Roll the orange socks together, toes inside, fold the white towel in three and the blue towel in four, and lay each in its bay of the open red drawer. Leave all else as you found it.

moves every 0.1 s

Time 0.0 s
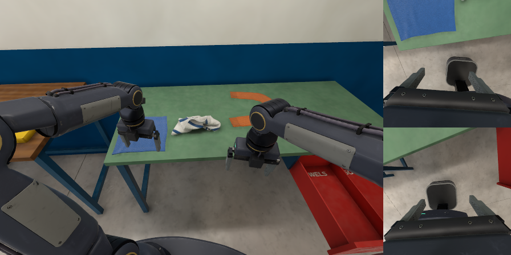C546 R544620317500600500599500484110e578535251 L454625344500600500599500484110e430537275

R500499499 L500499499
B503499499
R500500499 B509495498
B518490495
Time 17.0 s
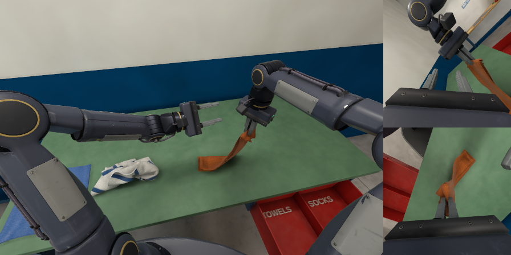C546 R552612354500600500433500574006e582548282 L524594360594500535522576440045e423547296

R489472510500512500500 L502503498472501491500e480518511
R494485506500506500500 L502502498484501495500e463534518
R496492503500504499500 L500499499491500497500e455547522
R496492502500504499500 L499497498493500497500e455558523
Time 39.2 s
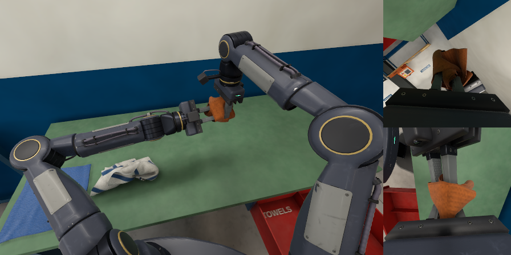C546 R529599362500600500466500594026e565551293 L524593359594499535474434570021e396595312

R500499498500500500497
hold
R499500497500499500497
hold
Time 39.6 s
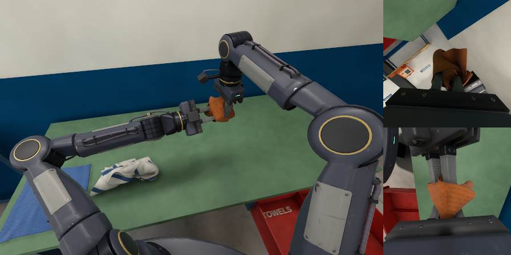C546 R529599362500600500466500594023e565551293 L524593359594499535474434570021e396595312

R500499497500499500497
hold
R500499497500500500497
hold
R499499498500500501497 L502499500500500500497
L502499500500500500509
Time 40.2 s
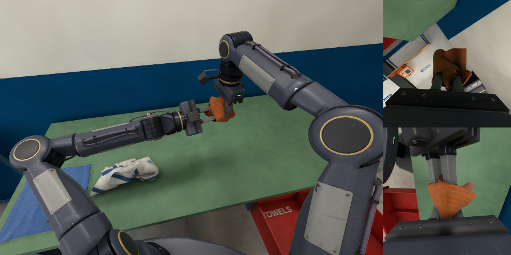C546 R529599362500600500467500594020e565551292 L524593359594499534474434570021e396594312

R499500497500499500497
L501499500
R499499497500499500497
hold
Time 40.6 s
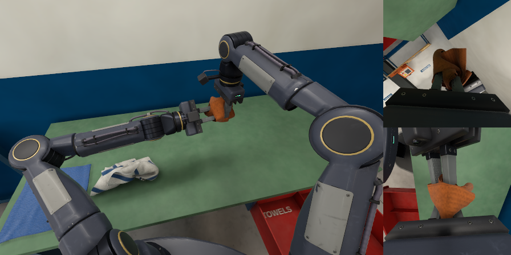C546 R529599362500600500466500594020e565551292 L524593359594499534474434570020e396594312

R499499498499499500497
R501499498
R508500500500500500500
R516499503500500500497
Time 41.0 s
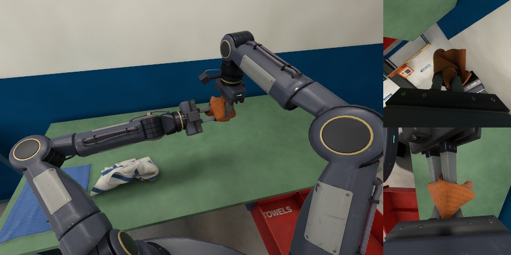C546 R531599362500600500466500594019e566551293 L525593360594499534474434570020e396594312

R521499505500500500497
R521500506500500500497
R521499506500500500497
R521499506500500500497
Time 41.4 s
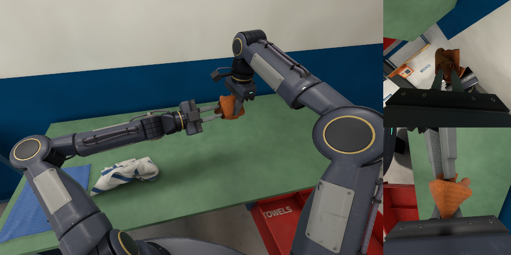C546 R540599365500600500466500594017e568552293 L525593360594499535474434570020e396594313

R524499507500500500497
R528499509
R530500510501500500497
R528500508
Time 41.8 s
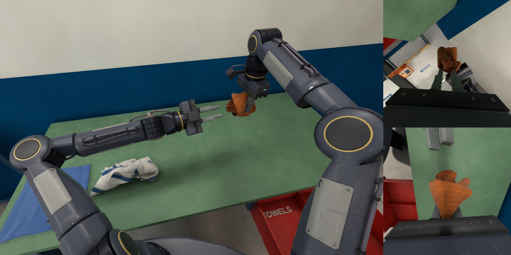C546 R552599370500600500466500594017e571555295 L525593360594499535474434570020e396594312

R518499504500500500500
hold
hold
hold
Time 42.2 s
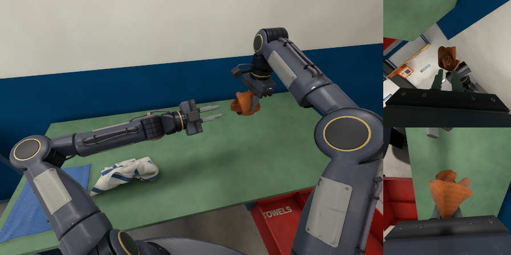C546 R555599371500600500466500594017e573556296 L525593360594499535474434570020e396594313

hold
R518504487500507500500
R536508474500514500500
R544508468501517500500
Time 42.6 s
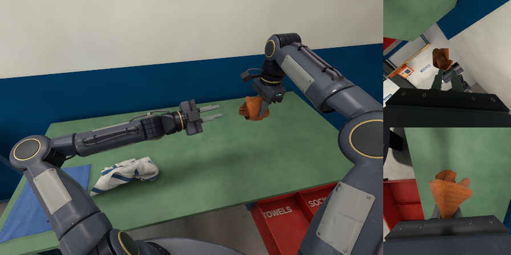C546 R562601366500600500475500597017e578552289 L525593360594499534474434570020e396594312

R543509468500518500500
R542509469500518501500
R542509470500517501500
R543509469500517500500
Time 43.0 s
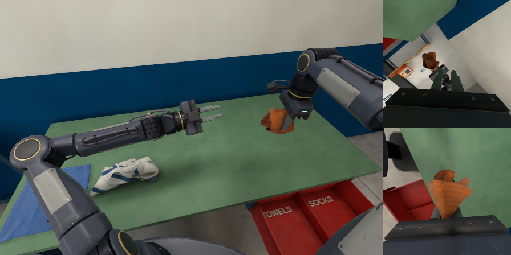C546 R581605353500600500502500600017e587546274 L525593360594499534474434570020e396594313

R542509470500517500500
R542509470500517500500
R543509469500517500500
R542509469500517500500
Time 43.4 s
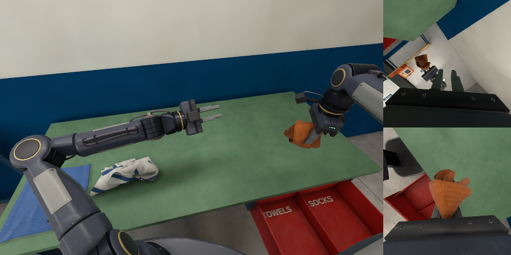C546 R599609340500600501527500596017e591543262 L525593360594499534474434570020e396594313

R542509469499518500500
R542509469499518500500
R542509470500517500500
R542510470500517499500
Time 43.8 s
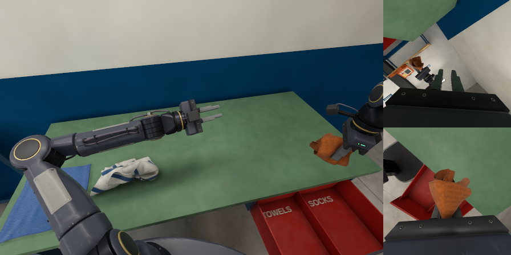C546 R620614325499600500554500584017e592541254 L525593360594499534474434570020e396594313

R542509470500517499500
R541509470500517500500
R543509469500518500500
R542509470500518500500
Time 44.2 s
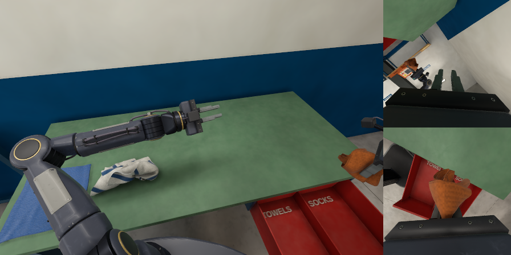C546 R639619313500600500574500567017e594542251 L525593360594499534474434570020e396594313

R541509470500517500500
R541509470500517499500
R542510470500517499500
R539511471500517500500
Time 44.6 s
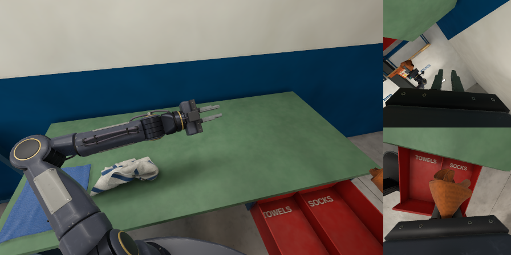C546 R657623300500600500589500546017e598544251 L524593360594499534474434570020e396594313

R537513473500517500500
R533518476500518500500
R527523479500516499500
R522528484500510499500e517514502
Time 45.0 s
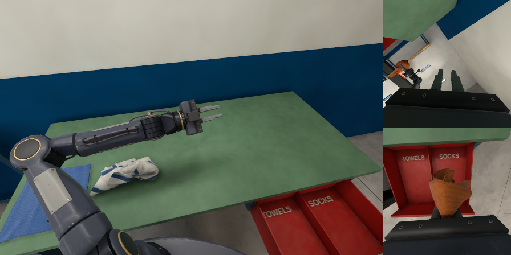C546 R671633290500600500597500524017e605549253 L524593360594499535474434570020e396594313

R518533486500505500500
R511539491
R506543495
R502547497500500499500
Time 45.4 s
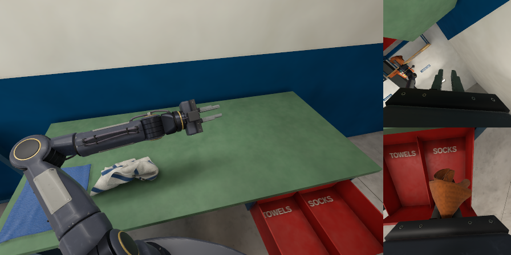C546 R675651287499600500598501522017e612556255 L524593360594499535474434570020e396594313

R500549498
R499550499
R499551500
R499550500
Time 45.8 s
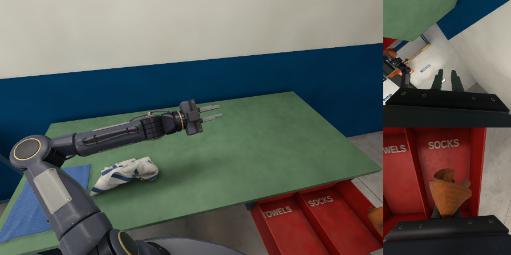C546 R675671287500600500598500522017e619565259 L524593360594499535474434570020e396594313

R499551499
R499551499
R499550500
R500550500
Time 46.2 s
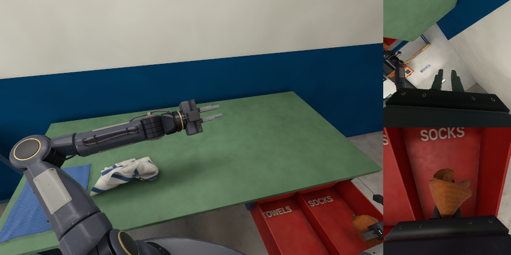C546 R675694287500600500598500522017e626579263 L524593360594499535474434570020e396594313

R500547499
R499527499
R499508499
hold
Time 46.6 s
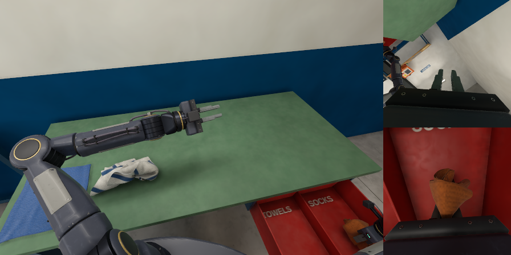C546 R675707287500600500598500522017e630589264 L524593360594499535474434570020e396594313

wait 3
R499498500
R498497501
hold
hold
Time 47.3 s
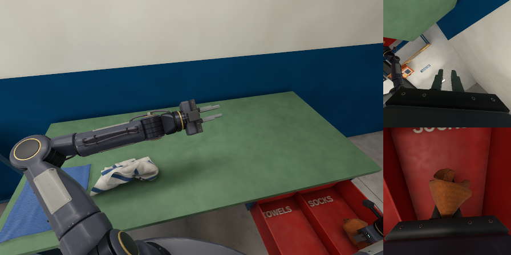C546 R675707288500600500598500522017e629588264 L524593360594499535474434570020e396594313

hold
hold
R500506499
R500514498500501500500
R500517498
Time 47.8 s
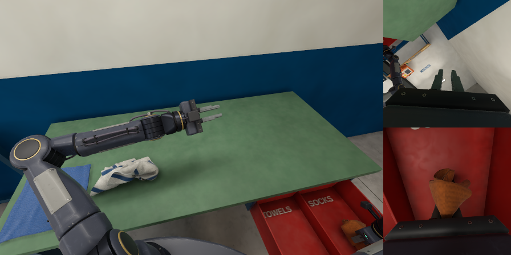C546 R675711287500600500598500521017e630591265 L524593360594499535474434570020e396594313

R500515498500501500540
R499508499500500500540
R499501500500500500540
R499499500500500500540
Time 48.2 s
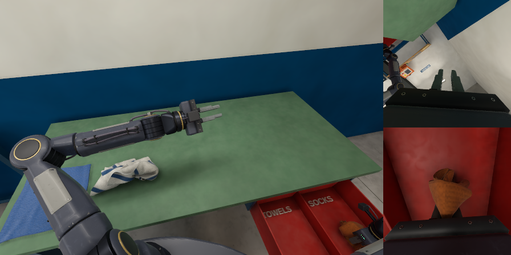C546 R675714287500600500598500521022e631594265 L524593360594499535474434570020e396594313

R499499499500500500540
R499499499500500500540
hold
hold
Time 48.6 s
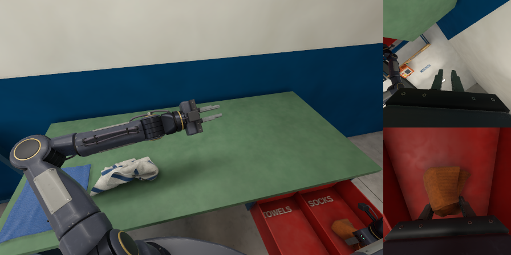C546 R675714287500600500598500521057e631594265 L524593360594499535474434570020e396594313

R499495499
R499477499
R500458500
R500448500
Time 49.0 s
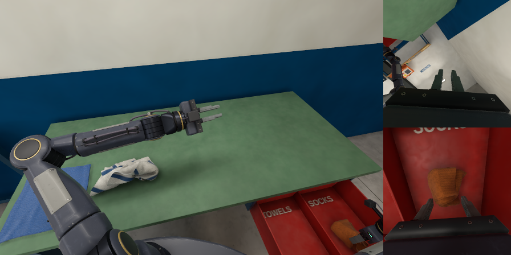C546 R675702287500600500598500521070e629587264 L524593360594499535474434570020e396594313

R499447499
R499447499
R499448500500500500500
R499448499
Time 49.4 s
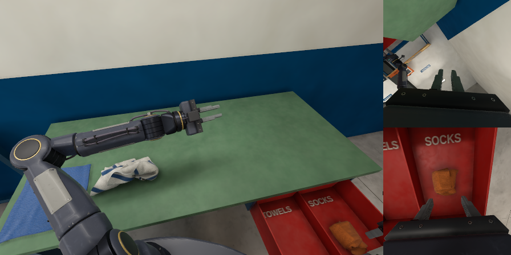C546 R675679287500600500598500521070e623571260 L524593360594499535474434570020e396594313

R500447499
R499448500
R499448500
R496450501
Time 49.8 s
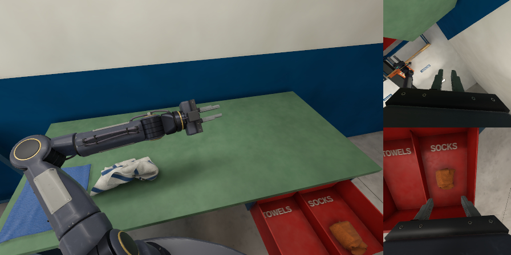C546 R675659287500600500598500521070e615560256 L524593360594499535474434570020e396594313

R492455503
R485461507500502500500
R478467511500504500497
R469475515500505500500
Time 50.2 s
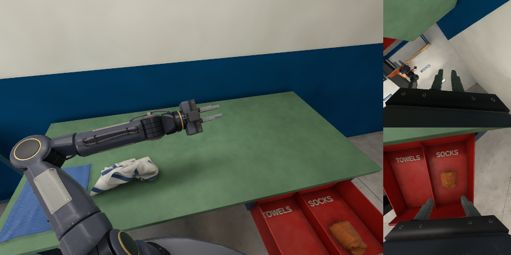C546 R668641291501600500598499517070e607551254 L525593360594499535474434570020e396594313

R461480519500506500500
R457485521500506501500
R455486522500507501500
R456488522500507500497
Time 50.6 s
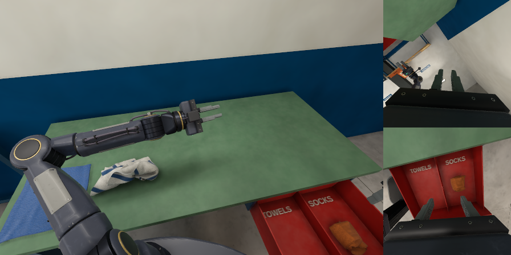C546 R649634301500600500600500507064e598544251 L525593360594499535474434570020e396594313

R454487523500506500500
R454487523500506501497
R455487523500507501500
R454487523500507500497
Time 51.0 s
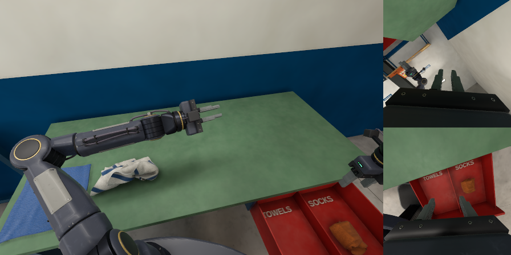C546 R629629311500600500600500497058e592540249 L525593360594499535474434570020e396594313

R455487522501506500500
R456487522501506501497
R456487522500507501500
R456488522500507500497
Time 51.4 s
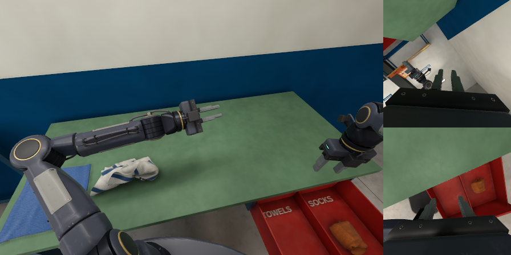C546 R610623321500600500599500487052e588539250 L525593360594499535474434570020e396594313

R459489520500506500500
R473493512500503501497
R491497503500501501500
R500499500500500501497
